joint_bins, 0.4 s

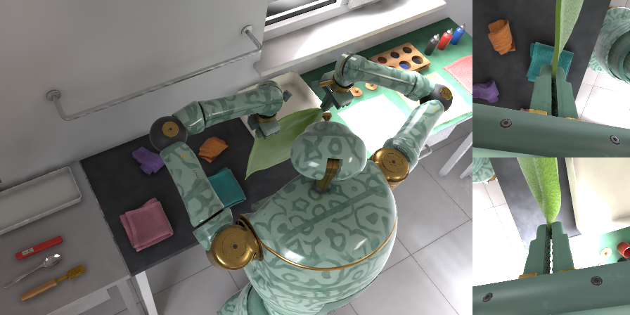R joints 105 72 -77 129 140 -120 9, 380 -297 327, 17 5 -98, 99 -1 17, 5. L joints 118 9 -91 106 132 -100 36, 381 -47 332, 16 -9 -98, -99 1 -16, 3. Torso joints 347. Base. Camera -288 493 1451, 46 -32 -83, -49 -87 6

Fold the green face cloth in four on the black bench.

125 133 127 131 128 127 126 16 129 126 127 126 136 126 129 0 128 128 128 128
